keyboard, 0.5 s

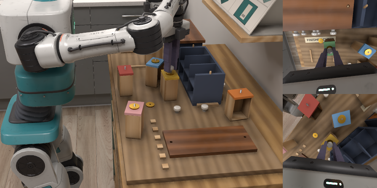R 116 581 1170, 0 100 0, 73 0 69, 24. L 63 581 1449, 0 100 0, 24 0 -97, 24. Base. Camera 724, 1 51 86, 100 -2 0

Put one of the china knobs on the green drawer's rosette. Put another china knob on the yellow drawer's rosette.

R> a1 e1 z11 L> e1 z11
